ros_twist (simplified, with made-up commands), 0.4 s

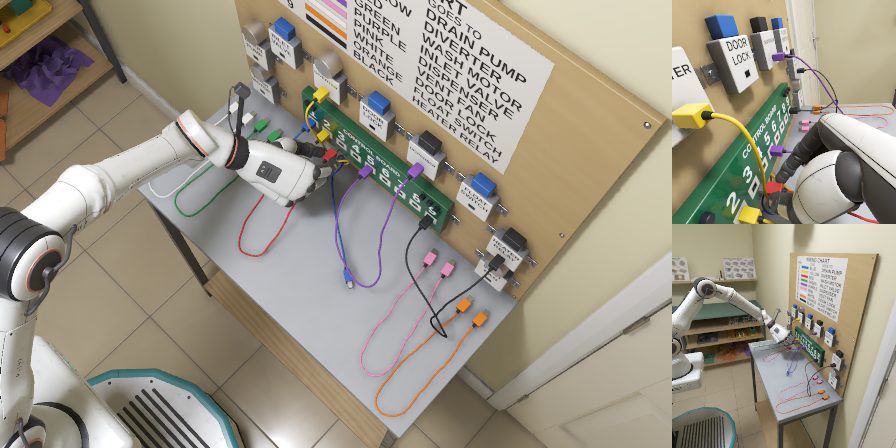R 812 25 123, 71 0 -71, 0 -100 -1, 3, tips 21 49 177, 23 83 179, 10 64 89, -14 61 79, -31 60 72. Base. Camera 362 -459 1368, 27 27 -92, 69 -72 -1

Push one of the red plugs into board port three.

twist: {linear: {x: 0.010, y: -0.002, z: -0.003}, angular: {x: 0.12, y: -0.12, z: -0.06}}
gripper: {position: 0.000}
thumb: {thumb_x: 0.002, thumb_y: 0.008, thumb_z: -0.001}
index: {index_x: 0.001, index_y: -0.008, index_z: -0.002}
middle: {middle_x: 0.000, middle_y: 0.000, middle_z: 0.000}
ring: {ring_x: 0.000, ring_y: 0.000, ring_z: 0.000}
little: {little_x: 0.000, little_y: 0.000, little_z: 0.000}
cmd_vel: {linear: {x: 0.000, y: 0.000}, angular: {z: 0.000}}
